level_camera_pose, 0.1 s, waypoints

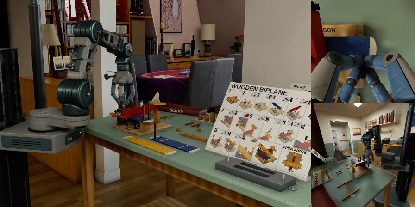R -164 348 1766, -1 100 -2, 6 2 100, 11, tips 0 -14 157, 15 0 157, 0 15 157, -14 0 158. Base. Camera 470, 0 20 98, 100 0 0
R459587691499600498506502600011t500500500i500500500m500500500r500500500 B500500500

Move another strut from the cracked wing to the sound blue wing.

R459587691499600498506502600029t500490500i509500500m500508500r489500500
